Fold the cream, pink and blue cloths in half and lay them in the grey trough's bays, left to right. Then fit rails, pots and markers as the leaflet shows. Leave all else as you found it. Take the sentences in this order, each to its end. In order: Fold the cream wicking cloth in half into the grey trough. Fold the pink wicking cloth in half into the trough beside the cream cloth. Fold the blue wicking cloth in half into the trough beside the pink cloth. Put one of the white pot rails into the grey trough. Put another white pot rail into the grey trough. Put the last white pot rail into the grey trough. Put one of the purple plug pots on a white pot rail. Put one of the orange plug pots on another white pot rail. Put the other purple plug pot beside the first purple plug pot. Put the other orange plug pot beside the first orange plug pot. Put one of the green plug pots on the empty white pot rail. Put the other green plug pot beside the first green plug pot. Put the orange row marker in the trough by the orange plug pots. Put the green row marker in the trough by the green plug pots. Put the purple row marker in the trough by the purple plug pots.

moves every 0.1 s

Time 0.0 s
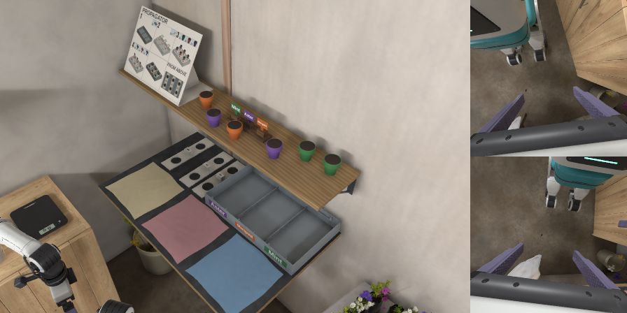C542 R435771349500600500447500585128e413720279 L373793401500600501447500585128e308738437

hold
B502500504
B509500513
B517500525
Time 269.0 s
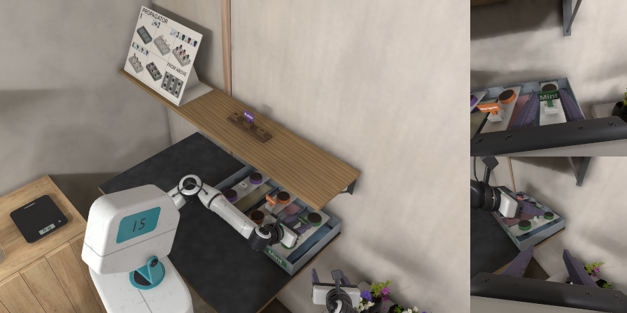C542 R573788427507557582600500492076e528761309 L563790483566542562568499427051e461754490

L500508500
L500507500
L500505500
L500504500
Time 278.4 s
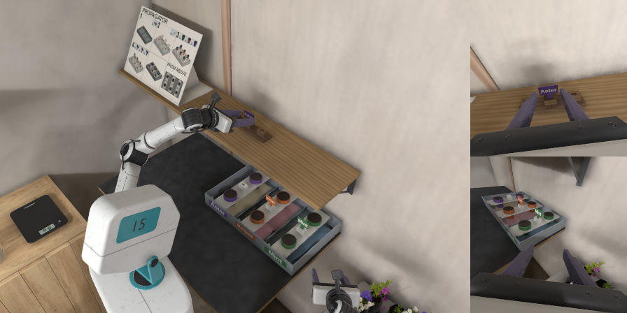C542 R573788427507557582600500492076e528761309 L510718547566543561568500426060e408736519

L502500502
L505500504
L506501505
L506500505
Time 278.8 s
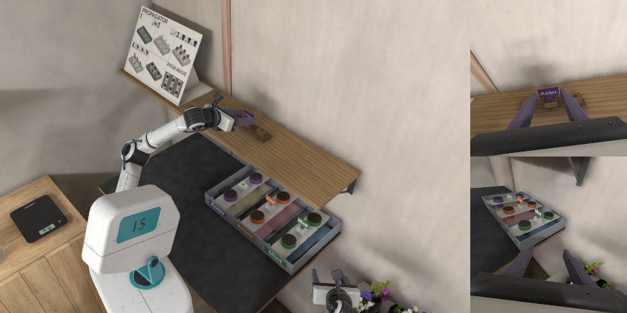C542 R573788427507557582600500492076e528761309 L511718548566543561568500426060e409736519

L506499505
L505500504
L503500503
L502500502
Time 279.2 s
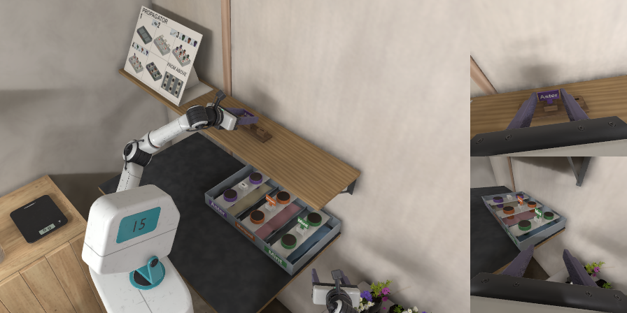C542 R573788427507557582600500492076e528761309 L513718550566543561568500427060e411736518

hold
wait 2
L500499500500500500496
hold
L500500500
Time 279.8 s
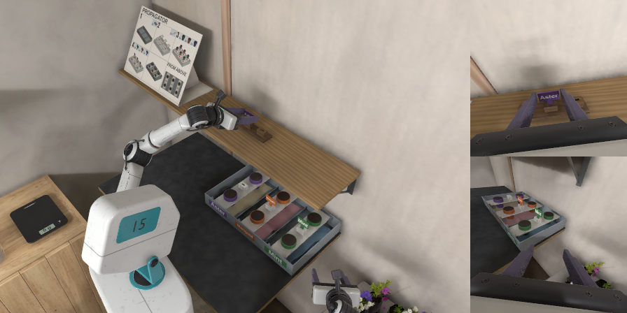C542 R573788427507557582600500492076e528761309 L514718550566543561568500427060e411736518

hold
L500500500500500500496
L500500500500500500496
L500500500500500500496
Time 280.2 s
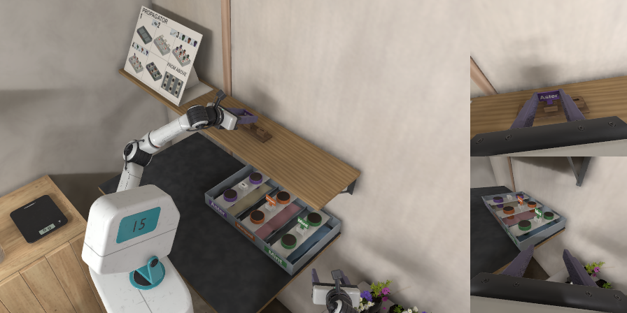C542 R573788427507557582600500492076e528761309 L514718550566543561568500426052e411736518

L500500500500500500496
hold
L500500500500500500496
hold
L500500500500500500505
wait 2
L500497500
L500493500500500499500
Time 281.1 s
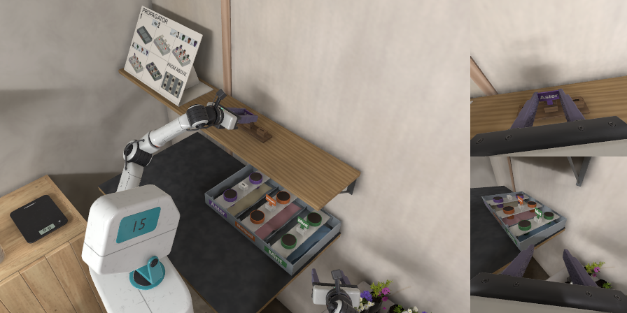C542 R573788427507557582600500492076e528761309 L514717551566543561568500427051e411736518

L500488500
L500486500
L500485500
L499485499
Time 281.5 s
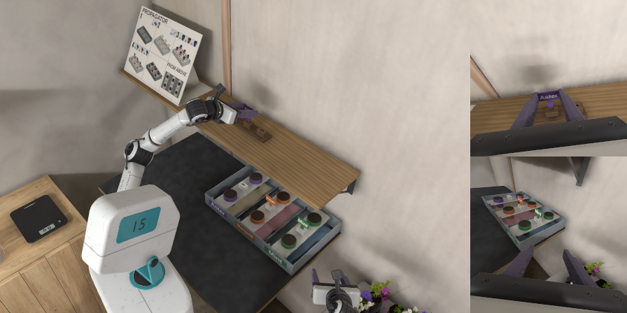C542 R573788427507557582600500492076e528761309 L514711550567542561568500426051e413733516

L493486494
L485489487
L477494480
L472499474
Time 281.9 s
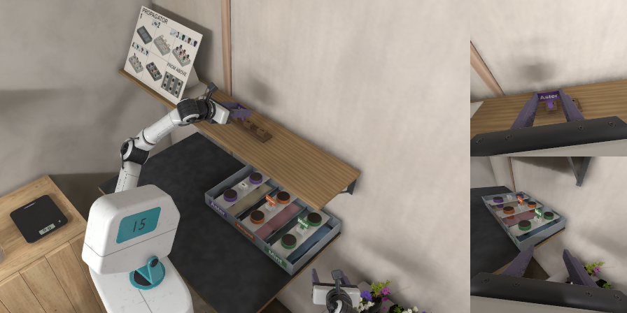C542 R573788427507557582600500492076e528761309 L506707544567541562568500427051e410731515

L467502469
L465504467
L467506469
L472510473
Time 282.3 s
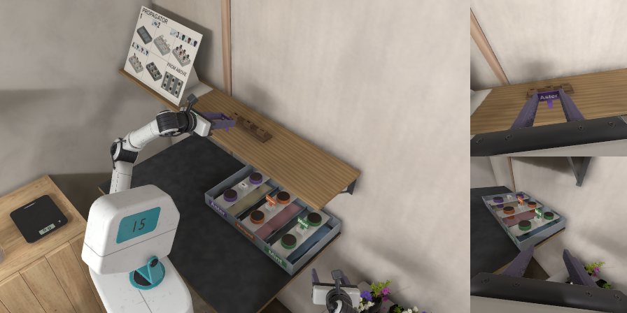C542 R573788427507557582600500492076e528761309 L492709530567541562568500427051e400732517

L480517480
L487526486
L491540490
L493550492
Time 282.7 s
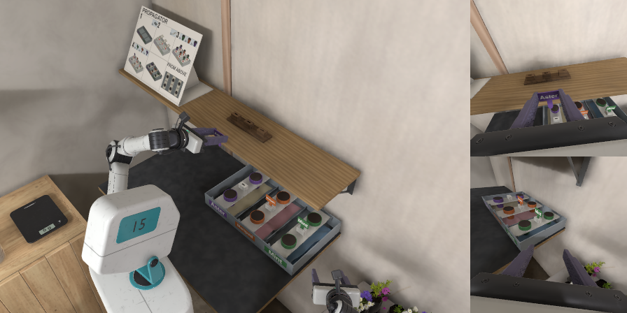C542 R573788427507557582600500492076e528761309 L486723524567541562568500427051e394737520

L495555494e484522510
L498555496
L502552500
L507549504
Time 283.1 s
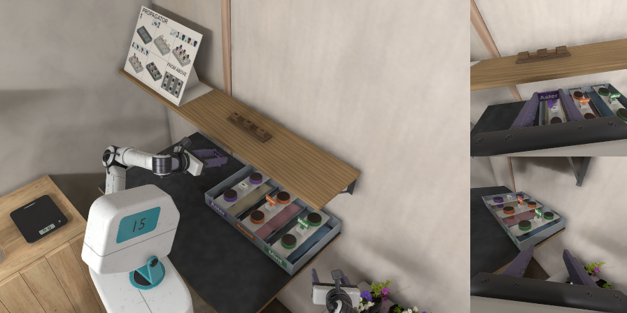C542 R573788427507557582600500492076e528761309 L486746523567541562568500427051e388748525

L513546508
L517545512
L519542514e502516504
L520537516500500500500e503512503
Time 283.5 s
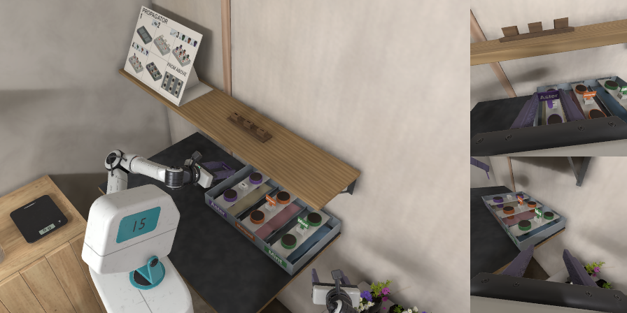C542 R573788427507557582600500492076e528761309 L493765528567542562568500427051e388756527

L521531517
L522526519
L524521521
L524518521
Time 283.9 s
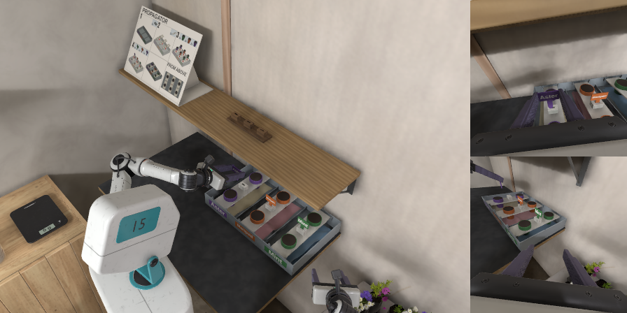C542 R573788427507557582600500492076e528761309 L504776537567542561568500427051e392761528

L520516517
L513515512
L507513506
L502511502
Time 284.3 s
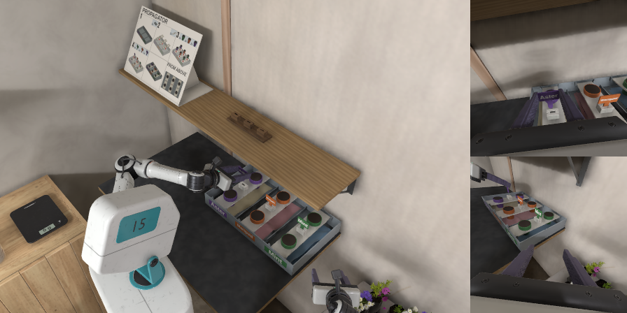C542 R573788427507557582600500492076e528761309 L509783542567542561568500427051e395764529

L500510500
L499509500e498500500
L500506500
hold
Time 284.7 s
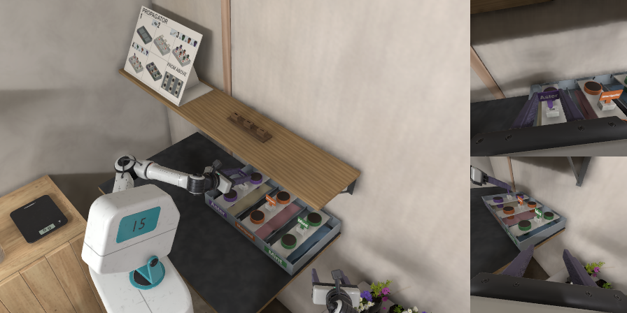C542 R573788427507557582600500492076e528761309 L509786542567542561568500427051e394765529

hold
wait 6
L500501499
L501503498
hold
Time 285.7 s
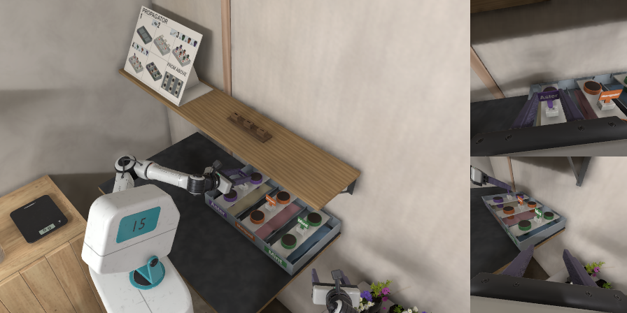C542 R573788427507557582600500492076e528761309 L509786541567542561568500427051e395765529

L500501499
hold
hold
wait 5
L500502500
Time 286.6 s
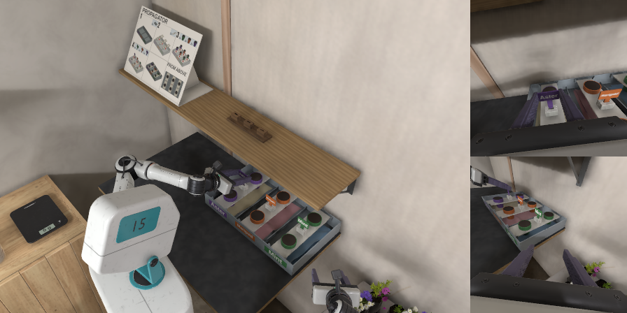C542 R573788427507557582600500492076e528761309 L509787541567542561568500427051e395765529

L500504500
L500505500
L500504500
L500502500
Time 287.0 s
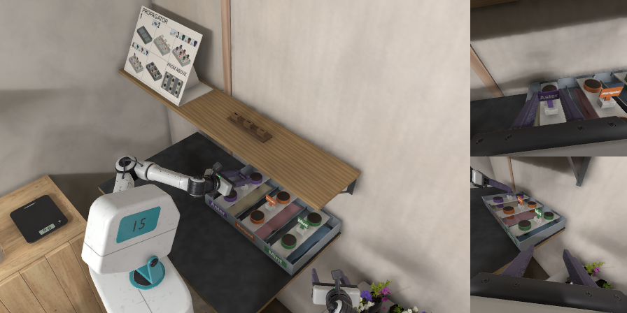C542 R573788427507557582600500492076e528761309 L509789541567542561568500427051e395766529

hold
hold
L500503500
L500507500
L500508500
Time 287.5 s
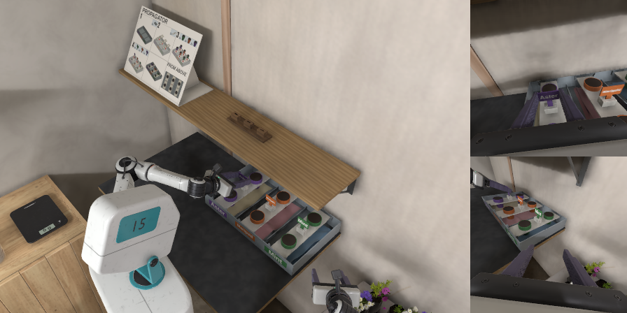C542 R573788427507557582600500492076e528761309 L509790541567542561568500427051e395766529

L500507500
L500506500
L500505500
L500504500
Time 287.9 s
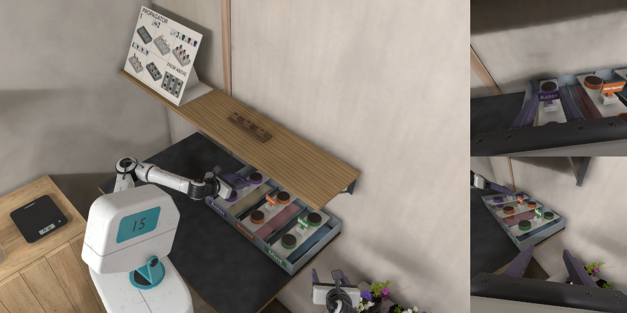C542 R573788427507557582600500492076e528761309 L509793541567542562568499427051e395767529

L500504500
hold
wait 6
L500503500499500501513
L500501500
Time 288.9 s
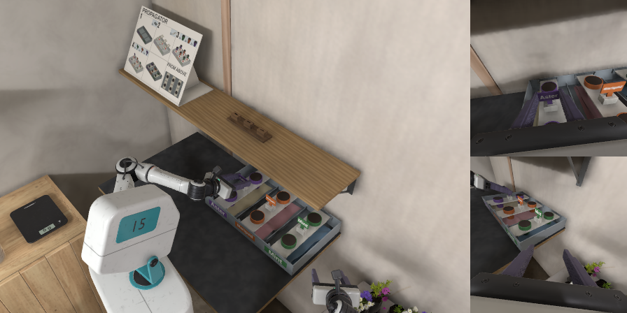C542 R573788427507557582600500492076e528761309 L509793541567542562568500427051e395767529

hold
hold
hold
hold
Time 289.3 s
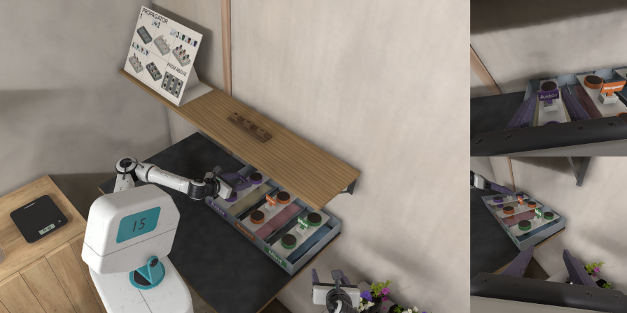C542 R573788427507557582600500492076e528761309 L509793541567542561568500427064e395767529

hold
hold
L497499498
L494497495
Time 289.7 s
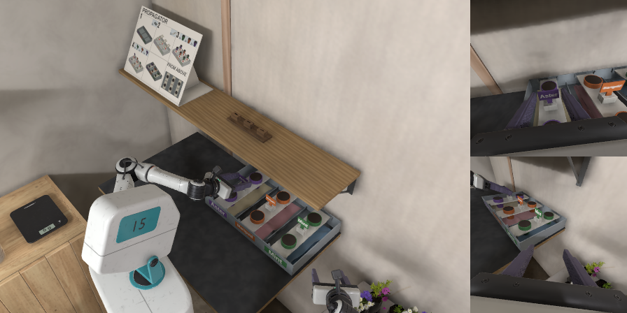C542 R573788427507557582600500492076e528761309 L508792540567542561568500426064e394767529

L491494492501499500500
L489491490501499500509
L486484487500500500500
L482478485500500500524
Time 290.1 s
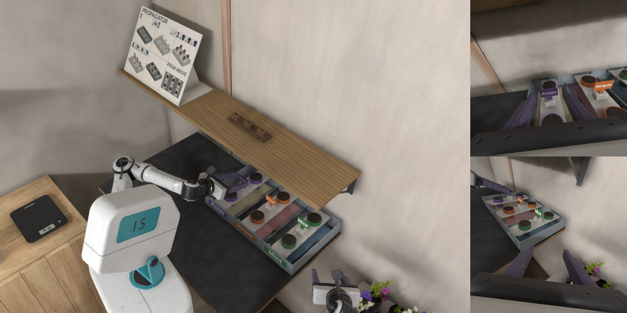C542 R573788427507557582600500492076e528761309 L502787535567542562568500427081e392766529

L478474483e488488498
L475472483500500501512e486486497
L473476483499501501500e482491497
L471482484499503501511e478496495
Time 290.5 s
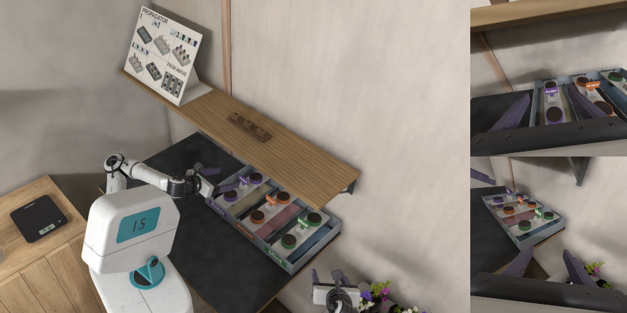C542 R573788427507557582600500492076e528761309 L493777528567542561568500426100e386761528

L469486485498505502500
L467488486497508504509
L465491488497510504500
L465493490497511504508
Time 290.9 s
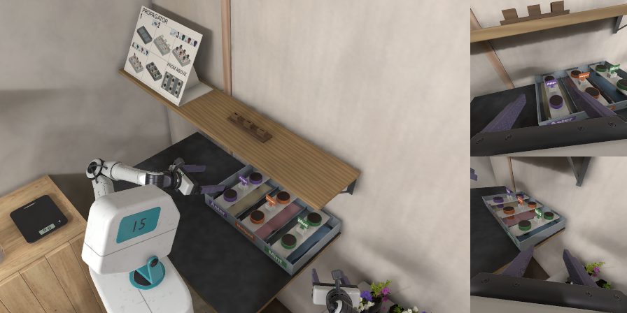C542 R573788427507557582600500492076e528761309 L478771522571547552559501419120e369764524

L466495491497511505500
L470497491497510504500
L482499495498507502500
L494500499
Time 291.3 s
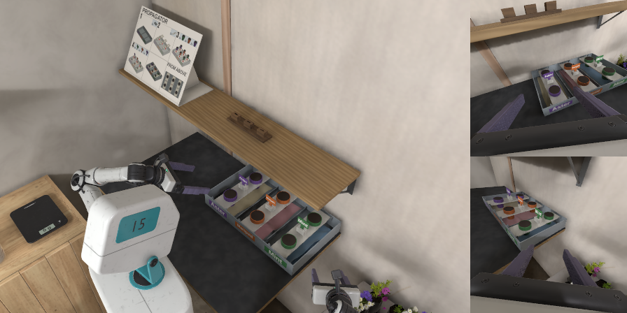C542 R573788427507557582600500492076e528761309 L466770519575552540547501412128e355771517

hold
hold
hold
hold
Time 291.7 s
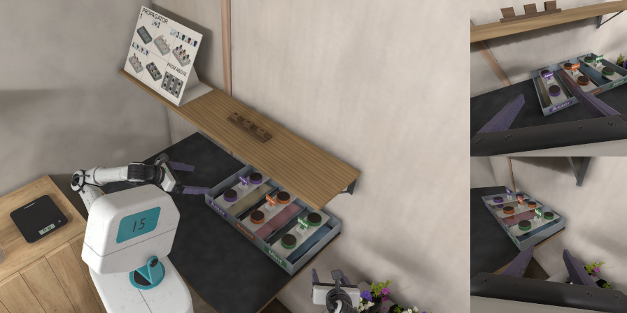C542 R573788427507557582600500492076e528761309 L466770519575552540547501412128e355771517

hold
hold
hold
hold
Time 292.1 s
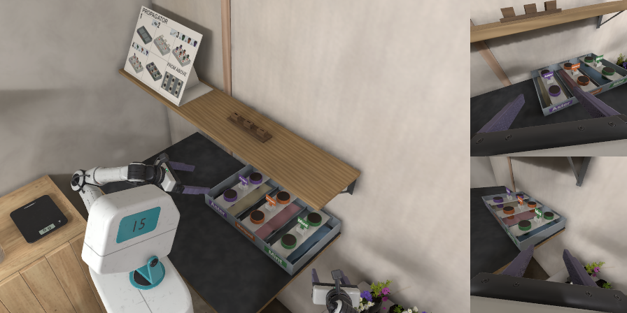C542 R573788427507557582600500492076e528761309 L466770519575552540547501412128e355771517

done
